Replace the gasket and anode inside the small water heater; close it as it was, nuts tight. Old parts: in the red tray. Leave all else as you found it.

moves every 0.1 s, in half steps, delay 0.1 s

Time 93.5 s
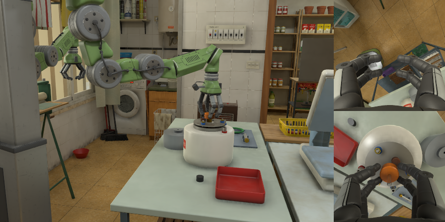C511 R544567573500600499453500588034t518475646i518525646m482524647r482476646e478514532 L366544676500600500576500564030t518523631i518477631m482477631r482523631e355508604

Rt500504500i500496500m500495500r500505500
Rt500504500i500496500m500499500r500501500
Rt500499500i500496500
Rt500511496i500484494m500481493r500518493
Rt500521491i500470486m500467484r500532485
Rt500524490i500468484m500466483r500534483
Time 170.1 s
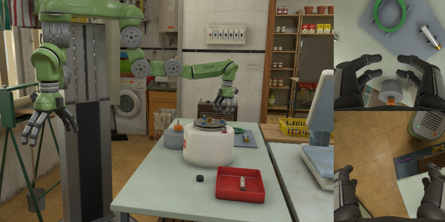C511 R404568486499600499549501587126t519414639i518586640m482586639r482414639e384528558 L574584656489599497545502411030t518523631i518477631m482477631r482523630e503523658

L464466383496536504500
L458466386496536504500
L452464388496536504500
L447466393498534504500e479488454
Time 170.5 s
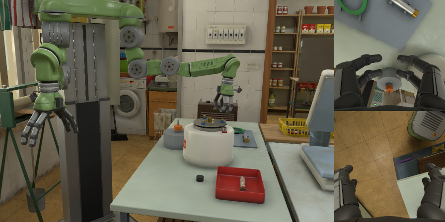C511 R404568486499600499549501587126t519414639i518586640m482586639r482414639e384528558 L566577631486599499519502402030t518523631i518477631m482477631r482523630e499519647

L443466397498534502500e477494456
Re502502498 L437468400496536504500e476486458
Re502504498 L430470405496536504500e474482460
L424474407498536504500e472490461
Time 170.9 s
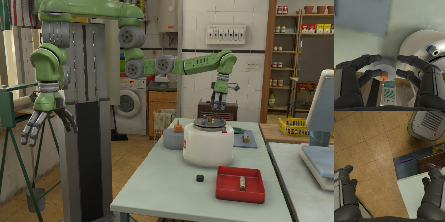C511 R404568486499600499549501587126t519414639i518586640m482586639r482414639e384528558 L556570611485599501496501400030t518523631i518477631m482477631r482523630e495517641

L425480415500534504500
L430484427500532504500
Re500494498 L440494446498526504500e479504476
L460508466498516502500
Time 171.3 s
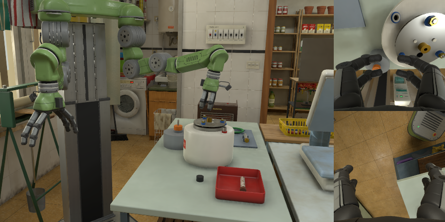C511 R403568486499600499549501587126t519414639i518586640m482586639r482414639e384528557 L540566593483598506471501404030t518523631i518477631m482477631r482523630e488515633

L480512484500508502500
L492506497
hold
L498498502498500500500
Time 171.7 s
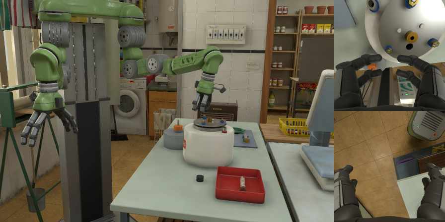C511 R403568486499600499549501587126t519414639i518586640m482586639r482414639e384527558 L535568588483598508463501407030t518523631i518477631m482477631r482523630e486517631

hold
hold
hold
L500500502
L500500504
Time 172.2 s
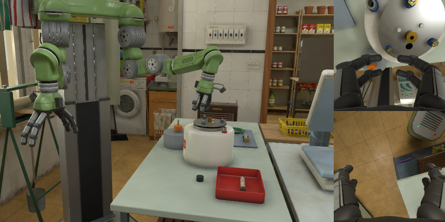C511 R403568486499600499549501587126t519414639i518586640m482586639r482414639e384527558 L535568587482598507463500407030t518523631i518477631m482477631r482523630e486517631

L500500504
hold
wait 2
Lt500496500i500505500m500505500r500495500
hold
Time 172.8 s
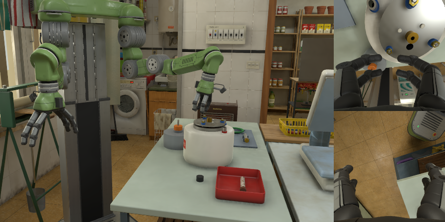C511 R403568486499600499549501587126t519414639i518586640m482586639r482414639e384527558 L535568588482598507463500407030t518523631i518477631m482477631r482523630e486517631

Lt500496500i500505500m500505500r500495500
Lt500497500i500505500m500505500r500495500
Lt500497500i500504500m500504500r500495500
Lt500497500
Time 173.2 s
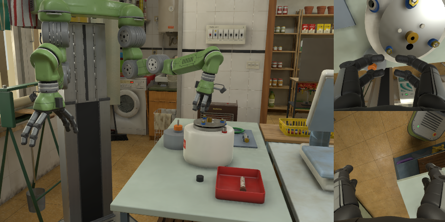C511 R404568486499600499549501587126t519414639i518586640m482586639r482414639e384527558 L535568588482598507463500407020t518518631i518483631m482483631r482518630e486517631

Lt500497500m500502500r500498500
Lt500498499i500505498m500505498r500495498
Lt500499500i500501500m500501500r500500501
Lt500497498i500505498m500505498r500495498
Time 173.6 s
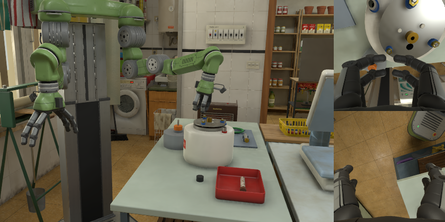C511 R403568486499600499549501587126t519414639i518586640m482586639r482414639e384527558 L535568588482598507463500407012t518515630i518487630m482487630r482512630e486517631

Lt500499500i500498501m500498501r500502501
hold
Lt500501501
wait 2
L500510502500494500500t500504500i500496500m500496500r500504500
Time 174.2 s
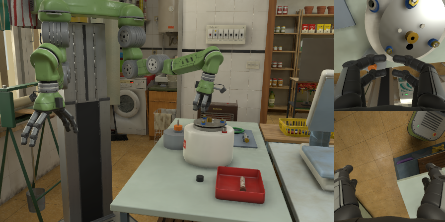C511 R404568486499600499549501587126t519414639i518586640m482586639r482414639e384527558 L535568588482598507463500407012t518514630i518486631m482486631r482514631e486517631

L502522502500490500500
L502524502
L502518502r500502500
L500510502
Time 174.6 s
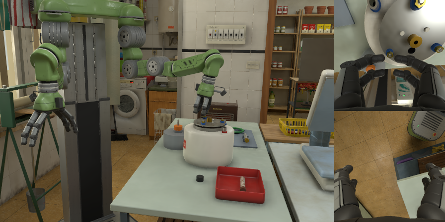C511 R404568486499600499549501587126t519414639i518586640m482586639r482414639e384527558 L535572588482598506467500406019t518518630i518483631m482483631r482517631e486521631

hold
hold
hold
L498498502t500494500i500505500m500505500r500495500
hold
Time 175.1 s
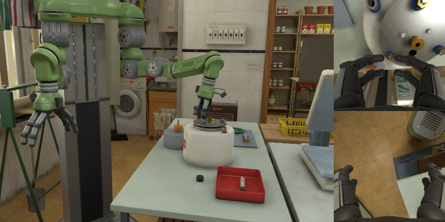C511 R403568486499600499549501587126t519414639i518586640m482586639r482414639e384527558 L536573588482598506467500406020t518518630i518482631m482482631r482518631e486521631

Li500505500m500505500r500495500
Lt500499500i500505500m500505500r500495500
Lt500502500i500505500m500505500r500495500
Li500501500m500505500r500495500
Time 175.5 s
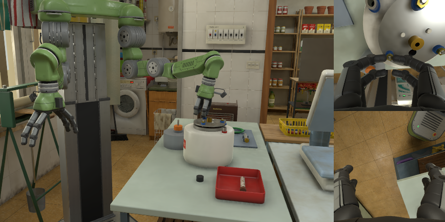C511 R403568486499600499549501587126t519414639i518586640m482586639r482414639e384527558 L535573587482598506467500406009t518513631i518488631m482488631r482512631e486521631

Li500500499m500505500r500495500
Lm500505500r500495500
Lt500498500i500503499m500502499r500499499
Lt500496498i500507497m500504497r500496497
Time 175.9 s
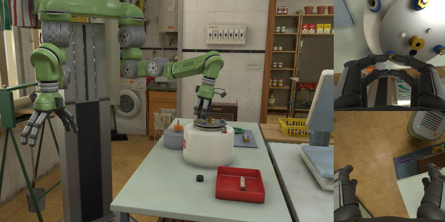C511 R404568486499600499549501587126t519414639i518586640m482586639r482414639e384527558 L536573588482598506467500405011t518515631i518488631m482493631r482507631e486521631

Lt500496498
Lt500496498i500507497m500504497r500495497
L498500500500486500500i500507497
L498500496500464500500m500504498e502504502
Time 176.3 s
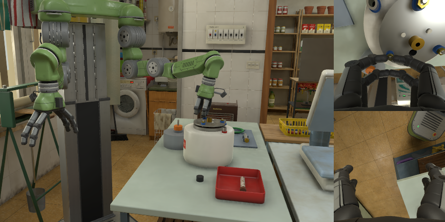C511 R404568486499600499549501587126t519414639i518586640m482586639r482414639e384527558 L536573588482598506468500405008t518513630i518489630m482494630r482506630e486521631

L497500492500436500500i500508496m500505497r500495497e501508506
L499500490500408500500e497514510
L503500488500392500500
L505500487500386500500
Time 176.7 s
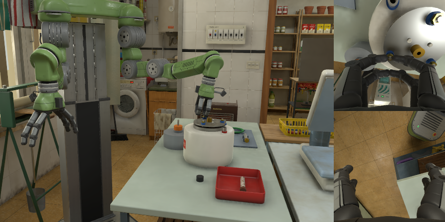C511 R403568486500600499549501587126t519414639i518586640m482586639r482414639e384528558 L535573585482598496521500402008t518513630i518489631m482494629r482506629e485525634

L509500489498384500500
L511500491498384500500
L514500495500386500500
L516502496500386500500
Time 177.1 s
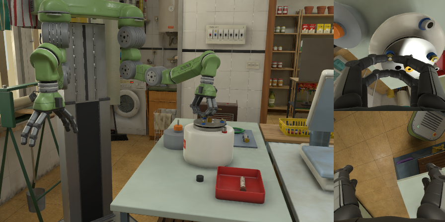C511 R403568486499600499549501587126t519414639i518586640m482586639r482414639e384528558 L537573582490598484582500443008t518513630i518489631m482494629r482506629e484534635

L516502500498384500500e486532503
L517502504498386500500
L515502509500384500500
L515502510500384500500
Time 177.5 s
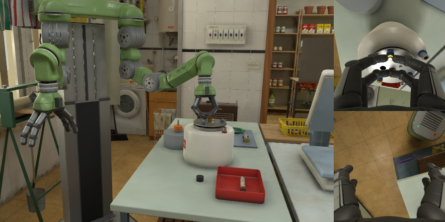C511 R403568486499600499549501587126t519414639i518586640m482586639r482414639e384528558 L541573581505598481597500523008t518513630i518489631m482494629r482506629e481541636

L512502515500384500500
L510502517500386500500
L506502519500386500500
L504502520500386500500
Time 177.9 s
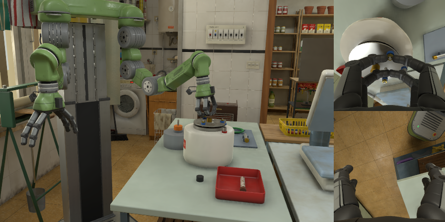C511 R403568486499600499549501587126t519414639i518586640m482586639r482414639e384528558 L544572584518598493538500593008t518513630i518489631m482494629r482506629e480545633

Re502502498 L500502520500384500500e505486485
L496502521500384500500
L494502519500386500500
L490502517500386500500
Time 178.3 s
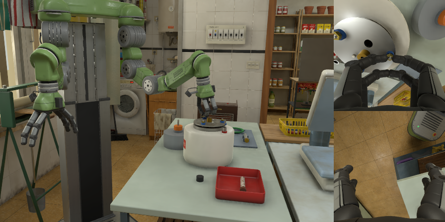C511 R403568486499600499549501587126t519414639i518586640m482586639r482414639e384528558 L544572588517598508455500589008t518512630i518489631m482494629r482506629e482542630

L488502515500386500500
L485502514500384500500
L485502510500394500500
L487502507502412502500
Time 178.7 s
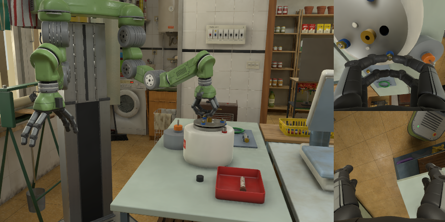C511 R403568486499600499549501587126t519414639i518586640m482586639r482414639e384528558 L542572590507598517407501536008t518512630i518489631m482494629r482506629e483535629

L488502505500442502500
L492502505500474500500
hold
hold
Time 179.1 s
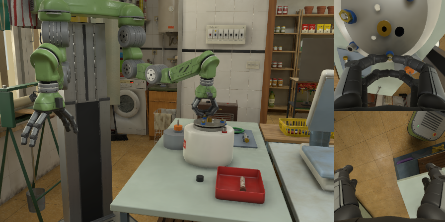C511 R404568486499600499549501587126t519414639i518586640m482586639r482414639e384528558 L540572590499598519400500491008t518513630i518489631m482494629r482506629e484529629

L498498502500500500500t500497500i500509495
hold
hold
hold
L498498502500500500500
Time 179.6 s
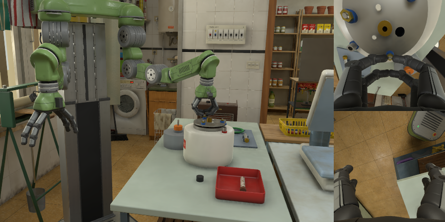C511 R404568486499600499549501587126t519414639i518586640m482586639r482414639e384528558 L540572590498598518400500490007t518513631i518489631m482494629r482506629e484529629

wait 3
Lm500504498r500496498
Lt500499500i500504498m500501499r500499499
Lt500501500i500499500m500499500r500501500
Lm500498500r500502500
Lt500502500i500498500m500497500r500503500
Lt500503500i500497500m500497500r500503500
Lt500504500i500496500m500496500r500504500
Lt500505500i500494500m500491501r500509501
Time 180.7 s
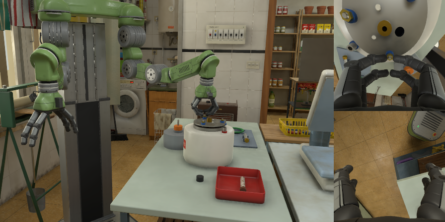C511 R403568486499600499549501587126t519414639i518586640m482586639r482414639e384528558 L540572590498598518400500490011t518515631i518488631m482491630r482509630e484529629

Lt500502500r500507501
Lt500501500i500497500r500506501
hold
hold
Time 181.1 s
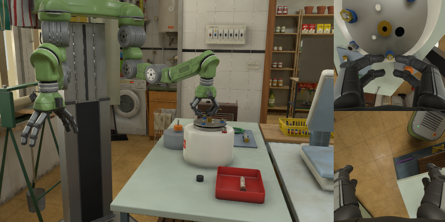C511 R403568486499600499549501587126t519414639i518586640m482586639r482414639e384528558 L540572590498598519400500490020t518518631i518482631m482483631r482517631e484529629

hold
L500500502500516500500
L502504504502538500500
Re502502498 L506504503502566500500e488500505
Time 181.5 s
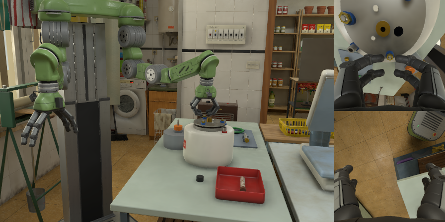C511 R404568486499600499549501587126t519414639i518586640m482586639r482414639e384528558 L540573590501598519400500503021t518518631i518482631m482482631r482518631e484530629

L510500499500590500500
L510500497500604500500
L510500495500608500500
L509498491500610500500
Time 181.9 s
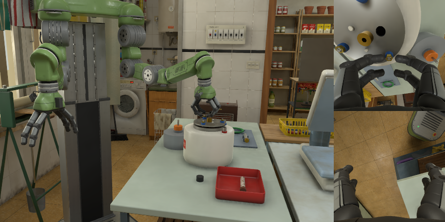C511 R403568486499600499549501587126t519414639i518586640m482586639r482414639e384528557 L543573589513598514428500569021t518518631i518482631m482482631r482518631e480531632

L509498489500610500500
L505500489500610500500
L501498488500608500500
L497498488500608500500
